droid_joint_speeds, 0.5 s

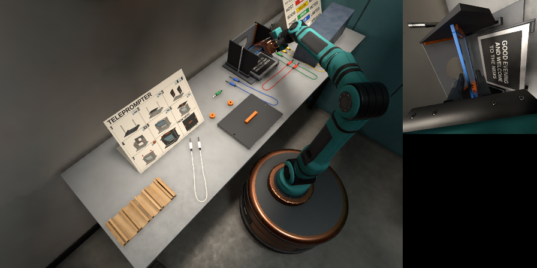R joints 52 -6 113 41 44 -154, 538 -443 159, 69 -14 -71, -69 14 -71, 27. Base. Camera 216 742 1058, 29 -46 -84, -85 -53 0

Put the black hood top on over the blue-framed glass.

[0.04, -0.04, -0.09, -0.22, 0.20, 0.19, 0.76, 0.000, 0.000, 0.000]
